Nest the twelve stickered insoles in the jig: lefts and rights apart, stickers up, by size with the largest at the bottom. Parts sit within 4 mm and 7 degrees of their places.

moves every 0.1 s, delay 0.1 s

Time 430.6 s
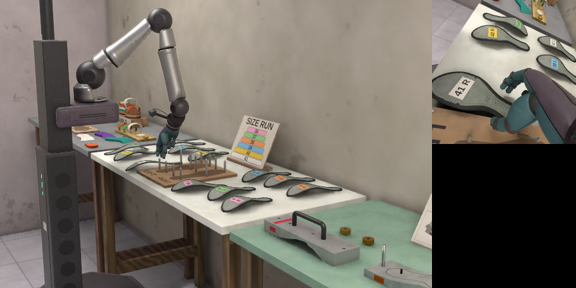C512 R443632843484597483468511594058t515510624i524583625m506583626r490540566l479539560e444494833

R500508501
R499508500
R499508500
R499508499
R499508500
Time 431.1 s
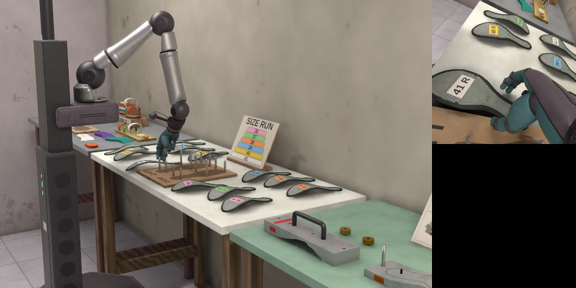C512 R443635843484597483468511594058t515510624i524583625m506583626r490540566l479539560e446496833

R499507500
R499507500
R499506500
R499505499t500506500i500495500m500495500
R500504499
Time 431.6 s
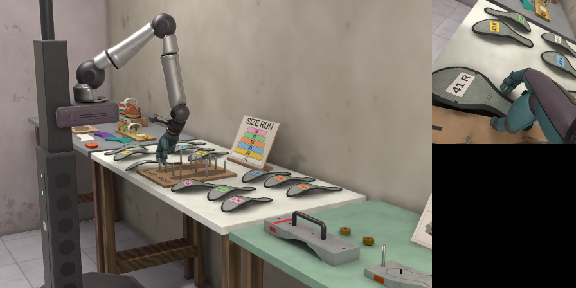C512 R443638843484597483468511594057t515510624i524583625m506583626r490540566l479539560e448499833

R500503499t500505500i500495500m500494500
Rt500504500i500495500m500494500
R499501500t500499500i499500500m500494500
Ri500501500m500494500
Rt500504500i500498500m500499499
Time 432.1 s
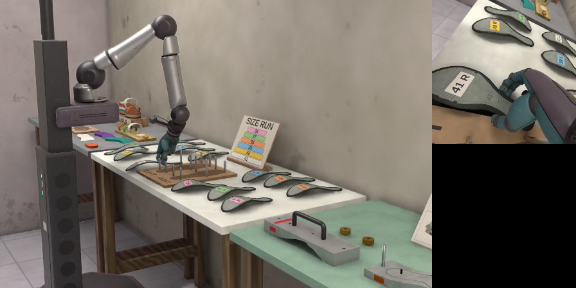C512 R443639843484597483468511594047t515514624i523578625m506574626r490540566l479539560e449500833

Rt500514498i500494499m500497498r500500498l500500498
Rt501521497i499490499m500494498r500500497
Rt502527494i499487498m499488496r500500497l501500497
Ri499486498m499487496r500500497
Rt502527493i499485497m499485495r500500497l501501497
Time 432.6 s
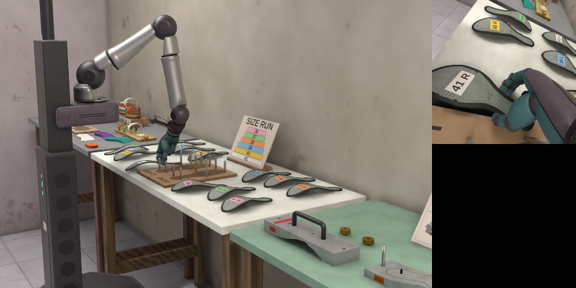C512 R443639843484597483468511594043t515517624i524577625m506574625r490540563l479539557e449500833

Rm500486496r500500497
Rr500500497l500500498
Rr500500497l500500498
hold
hold
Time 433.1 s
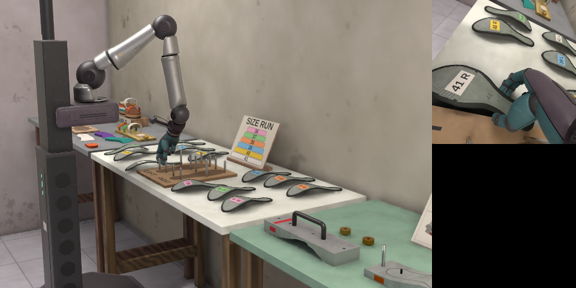C512 R443639843484597483468511594042t515517624i524576625m507573625r490540558l479540553e449500833

R499491500r500501498l500501499
R499480500
R498462502501501500500
R497449504501504500500r499501499l500501499e467458504
R496448507501511500500e464457500
R496455508501518501500e466462496
